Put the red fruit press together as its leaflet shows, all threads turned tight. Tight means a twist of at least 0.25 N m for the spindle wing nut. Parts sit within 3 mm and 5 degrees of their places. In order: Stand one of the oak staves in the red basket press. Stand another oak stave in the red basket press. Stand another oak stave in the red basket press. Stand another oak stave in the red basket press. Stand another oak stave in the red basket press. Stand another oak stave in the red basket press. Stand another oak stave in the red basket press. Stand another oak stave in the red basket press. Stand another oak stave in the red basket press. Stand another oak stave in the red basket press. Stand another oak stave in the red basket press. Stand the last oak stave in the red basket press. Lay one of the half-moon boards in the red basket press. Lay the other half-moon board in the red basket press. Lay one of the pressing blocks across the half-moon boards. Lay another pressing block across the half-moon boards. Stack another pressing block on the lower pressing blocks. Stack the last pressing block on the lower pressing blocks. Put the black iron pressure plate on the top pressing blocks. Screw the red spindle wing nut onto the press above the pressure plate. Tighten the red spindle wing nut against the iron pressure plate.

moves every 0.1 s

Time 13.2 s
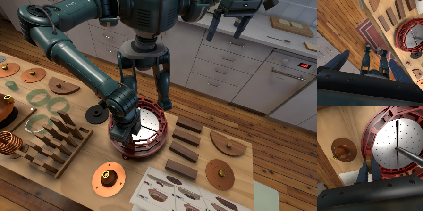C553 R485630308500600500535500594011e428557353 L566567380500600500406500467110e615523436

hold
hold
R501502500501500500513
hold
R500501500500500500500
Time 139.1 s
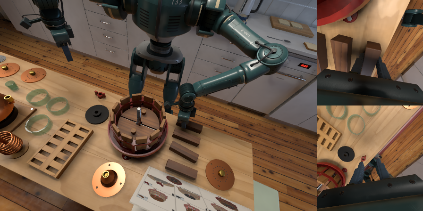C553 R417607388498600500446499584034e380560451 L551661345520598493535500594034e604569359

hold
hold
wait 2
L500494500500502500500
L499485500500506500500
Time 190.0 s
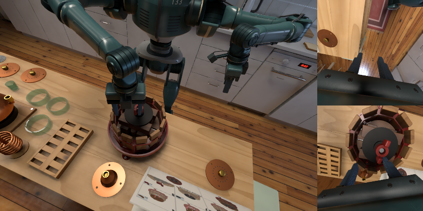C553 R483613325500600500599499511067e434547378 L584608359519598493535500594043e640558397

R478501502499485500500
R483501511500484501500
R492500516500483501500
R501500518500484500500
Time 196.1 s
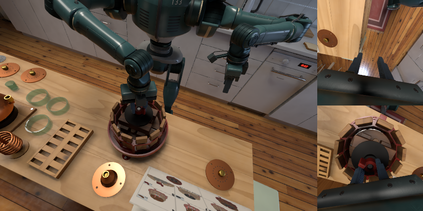C553 R493619332500600500597500524031e436549377 L584608359519598494535499594043e640558397

R500500500500503500523
hold
hold
hold
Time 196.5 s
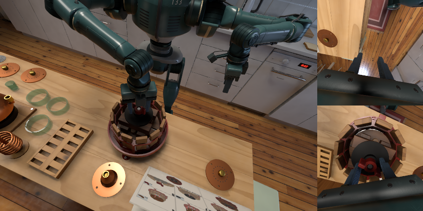C553 R493619332500600500598500522051e436549377 L584608359519598493535499594043e640558397

hold
hold
R500498500e501495501
R500494500
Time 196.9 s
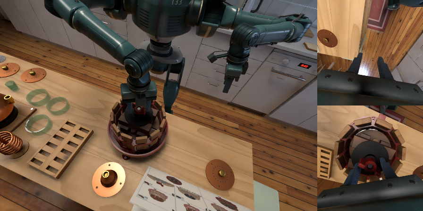C553 R493618332500600500598500521054e436549377 L584608359519598493535499594043e640558397

R500487501
R500475501
R498465504
R494462515
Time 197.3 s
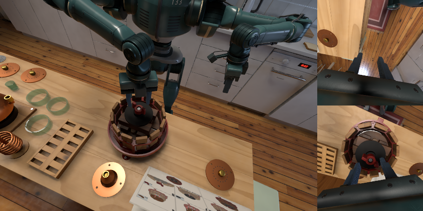C553 R493607334501600500598500522054e435543379 L584608359519598494535499594043e640558397

R491464527
R489468531
R490473529
R493481521
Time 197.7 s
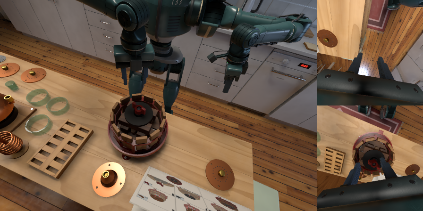C553 R489594346501600499598500522054e427535386 L584608359519598493535499594043e640558397

R496489513
R498495506
hold
hold
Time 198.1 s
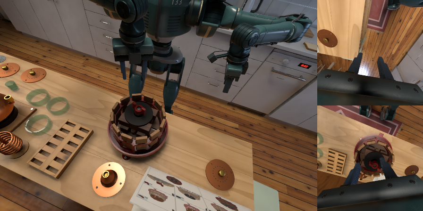C553 R488591349500600500598500522054e425533388 L584608359519598493535499594043e640558397

hold
hold
hold
hold
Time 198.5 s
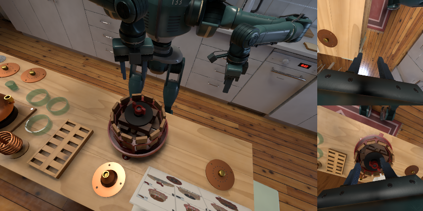C553 R488592349500600500598500522054e425533388 L584608359519598493535499594043e640558397

hold
hold
hold
hold
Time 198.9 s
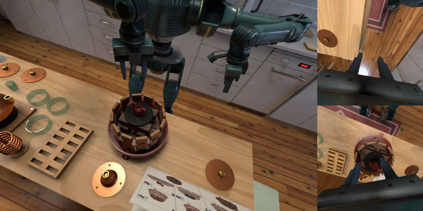C553 R488592349500600500598500522054e425533388 L584608359519598493535499594043e640558397

done
